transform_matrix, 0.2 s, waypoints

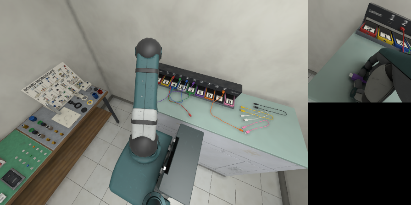R 234 -392 -5, 35 -3 -94, -8 -100 0, 1, tips 18 35 105, 18 59 107, 7 43 65. Base. Head -66 55. Camera -31 107 784, 23 -52 -82, -91 -41 0
matrix: 0.934 -0.083 0.347 0.234 -0.077 -0.997 -0.033 -0.392 0.348 0.004 -0.937 -0.005; gripper: 0.001; thumb: 0.018 0.035 0.105; index: 0.018 0.059 0.107; middle: 0.007 0.043 0.065
base: 0.000 0.000 0.000
head: -1.151 0.959

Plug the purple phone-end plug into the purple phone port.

matrix: 0.843 -0.239 0.483 0.236 -0.207 -0.971 -0.119 -0.392 0.497 0.000 -0.868 -0.006; thumb: 0.018 0.035 0.106; index: 0.018 0.058 0.107; middle: 0.007 0.044 0.066
